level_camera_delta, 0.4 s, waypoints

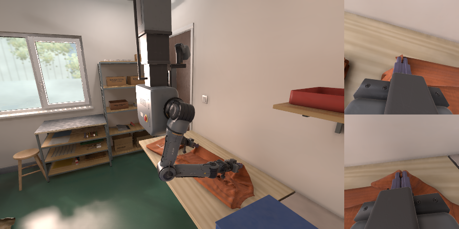R 463 670 1026, 80 31 51, 54 0 -84, 7. L 218 707 1411, 73 50 47, 54 0 -84, 4. Base. Camera 1587, 0 27 96, 100 2 0

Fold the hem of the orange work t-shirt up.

R500500500500500500499 L500500499500500500499 B500500500
